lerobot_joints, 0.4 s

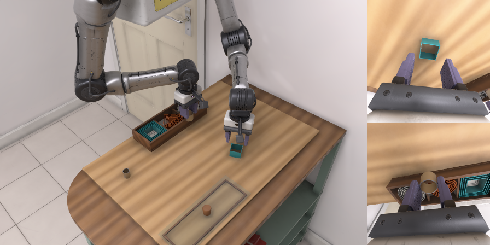R joints -24 7 -48 114 -14 -93 56, 129 -13 114, 0 0 -100, -17 -99 0, 34. L joints 17 8 -60 87 18 -89 -12, 343 -14 90, 0 0 -100, -94 -33 0, 54. Torso joints 613. Base. Camera 720 -802 928, -46 59 -66, 81 59 -3
{"right_j1.pos": -23.8, "right_j2.pos": 6.6, "right_j3.pos": -48.1, "right_j4.pos": 114.2, "right_j5.pos": -13.6, "right_j6.pos": -93.0, "right_j7.pos": 56.0, "right_grip.pos": 36, "left_j1.pos": 16.7, "left_j2.pos": 7.6, "left_j3.pos": -59.9, "left_j4.pos": 87.1, "left_j5.pos": 18.0, "left_j6.pos": -89.3, "left_j7.pos": -12.4, "left_grip.pos": 57, "t1.pos": 612.7, "forward.pos": 0.0, "left.pos": 0.0, "turn_left.pos": 0.0}

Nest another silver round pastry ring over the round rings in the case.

{"right_j1.pos": -27.2, "right_j2.pos": -0.4, "right_j3.pos": -56.2, "right_j4.pos": 105.8, "right_j5.pos": -22.7, "right_j6.pos": -89.9, "right_j7.pos": 62.6, "right_grip.pos": 34, "left_j1.pos": 16.7, "left_j2.pos": 7.5, "left_j3.pos": -59.9, "left_j4.pos": 86.9, "left_j5.pos": 18.0, "left_j6.pos": -89.1, "left_j7.pos": -12.4, "left_grip.pos": 57, "t1.pos": 613.6, "forward.pos": 0.0, "left.pos": 0.0, "turn_left.pos": 0.0}
